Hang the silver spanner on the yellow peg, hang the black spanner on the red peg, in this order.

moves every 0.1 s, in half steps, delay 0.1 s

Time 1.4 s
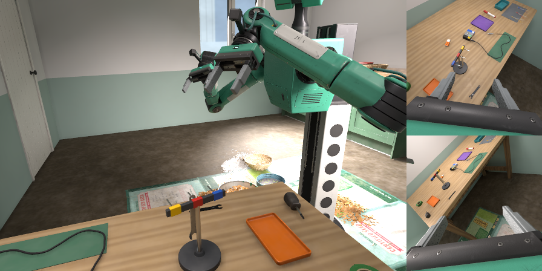C519 R490540522468550420417527550110e515580628 L509527399457569442423506564068e598535381

L471544475499462496493e450478503
L471544475498464498500e462454501
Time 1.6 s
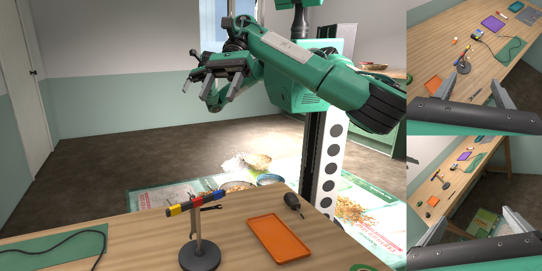C519 R490540522468550420417527550110e515580628 L506532397466569436415508553061e593533382

R498502498 L472544473496464499494e462442503
L473548475496462499500e458442504
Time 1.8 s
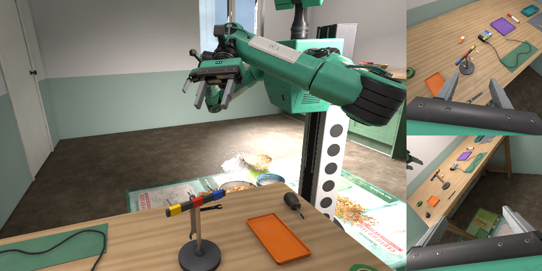C519 R490540522468550420417527550110e515580628 L503536394476568431409509541055e590527382

Re501502508 L471550475494462499494e451442509
Re501502506 L471552473492462500500e446446514
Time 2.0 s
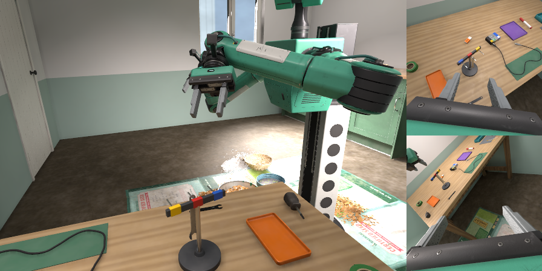C519 R490540522468550420417527550110e515580629 L500541392486567427404509527049e585521382

L471552473492462500494e441450519
L473554475492462501500e439460522
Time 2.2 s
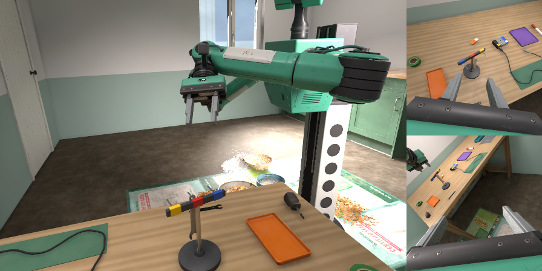C519 R490540522468550420417527550110e515581628 L497546389497564423401510513043e579516384

L471554475490464502500e434466527
L473556477488464502500e429472532
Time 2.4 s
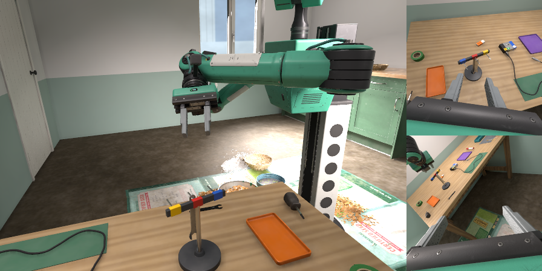C519 R490540522468550420417527550110e515580628 L495551386507561421400509498043e573513387

R500504498 L473556477486464501500e429484534
L471556477484464501500e426490538
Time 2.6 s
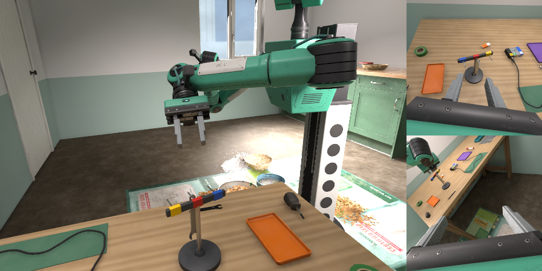C519 R490540522468550420417527550110e515580628 L492556384518557420402508484043e565511390

L471558477484466503500e423496543
L469558477484466503500e423504547
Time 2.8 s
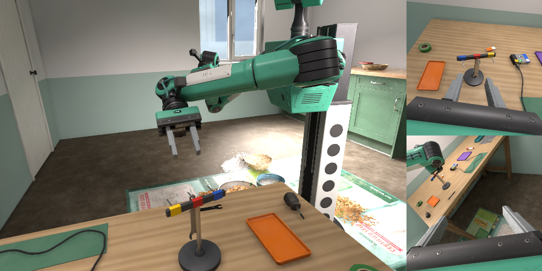C519 R490540522468550420417527550110e515580628 L489562382528552419404506471043e558511394

L471558477482466503500e428516548
L480558469484470501500e441528542
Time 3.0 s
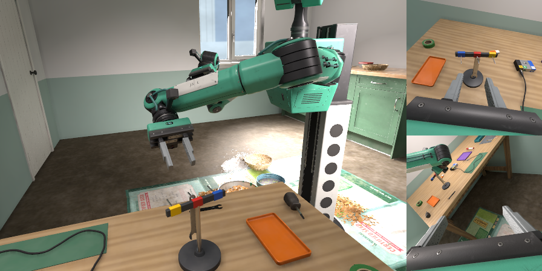C519 R490540522468550420417527550110e515580628 L486567379538547420409503459043e550513399

L494558458486478501500e460532528
L508548454492486501500
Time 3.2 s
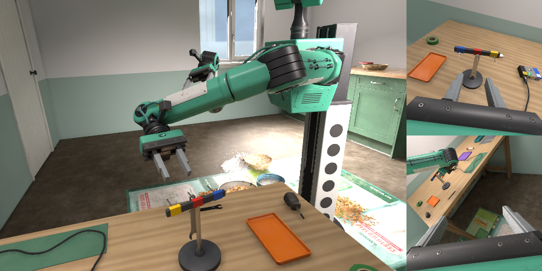C519 R490540522468550420417527550110e515580628 L485573375545542421413500450043e545517403

L517534458
L513520471
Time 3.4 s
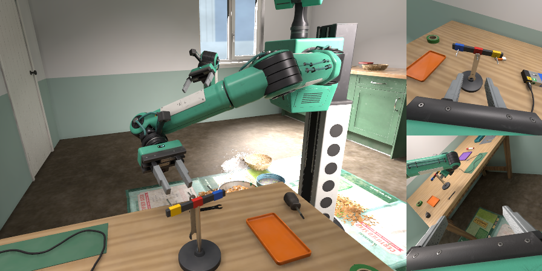C519 R490540522468550420417527550110e515580628 L487576371547542422415499448043e546519402

hold
hold
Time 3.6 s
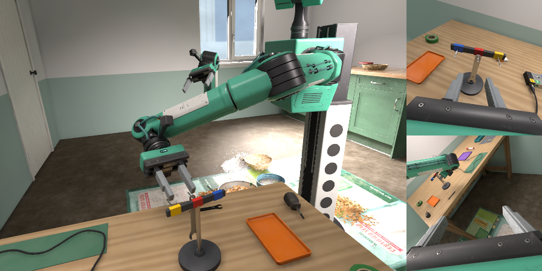C519 R490540522468550420417527550110e515580629 L488577369547542422414499448043e547519401

hold
hold
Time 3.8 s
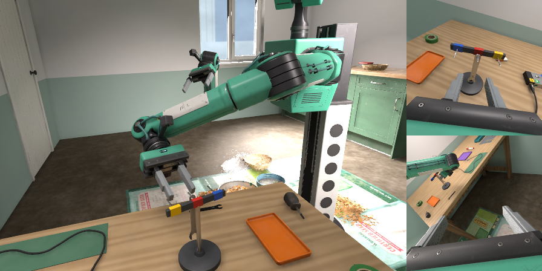C519 R490540523468550420417527550110e515580629 L488577370547542422414499448043e547519401

L499506496
L497508494
hold
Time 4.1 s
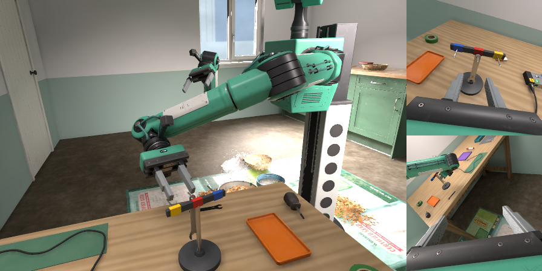C519 R490540522468550420417527550110e515580628 L488577369547542422414499448043e547519401

hold
L498506498
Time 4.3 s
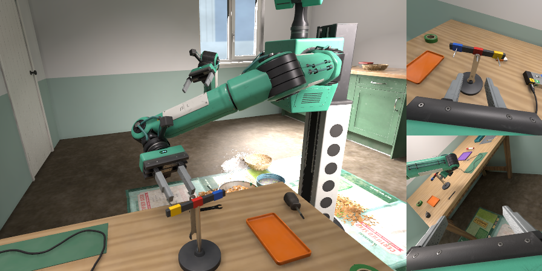C519 R490540522468550420417527550110e515580628 L488577369547542422414499448043e546519402

hold
L497506496500500500493
L505512485
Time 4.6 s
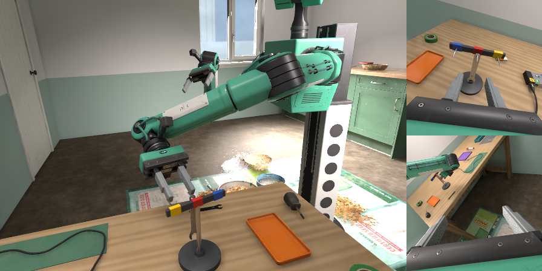C519 R490540522468550420417527550110e515580628 L488578369547542422414499448036e546519402

L517520470500498500495
L523526459
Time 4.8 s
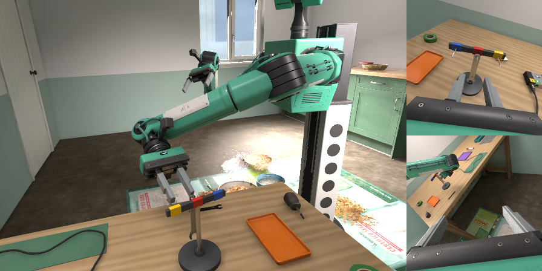C519 R490540522468550420417527550110e515580628 L489579367547542422415499448031e548520401

L523528459502498500497
L520526464
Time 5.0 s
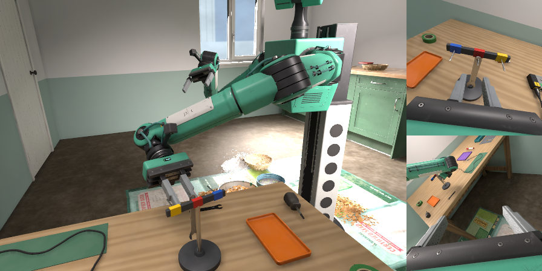C519 R490540522468550420417527550110e515580628 L492582362547542423415499447028e550521399

L516520468
L510516476
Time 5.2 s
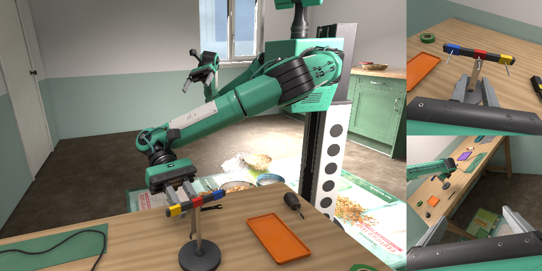C519 R490540522468550420417527550110e515580628 L494583359548542423415499447028e551522398

L505512485
L502508491
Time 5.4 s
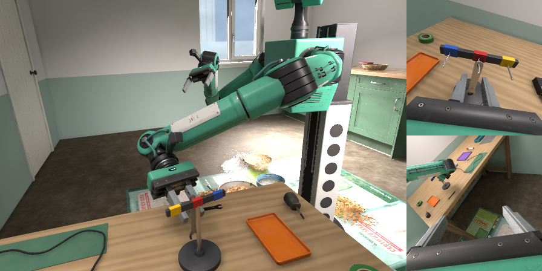C519 R490540522468550420417527550110e515580629 L495584358548542423415499447028e552523397

L501506496500500500497
hold
